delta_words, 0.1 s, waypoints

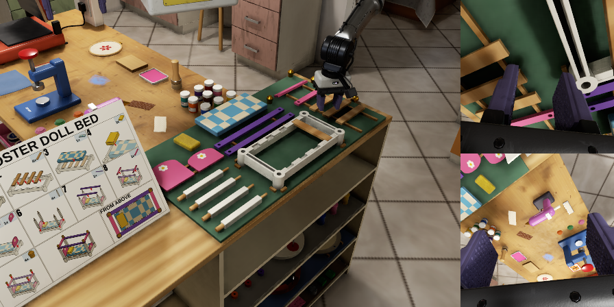R -315 341 900, 0 100 0, -94 0 -35, 94. L 300 722 1140, 0 100 -1, -99 0 -14, 39. Base. Camera 817, 0 63 78, 100 -1 0

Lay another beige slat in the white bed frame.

R down 1 L right 40 away 20 cw 18 B500500500
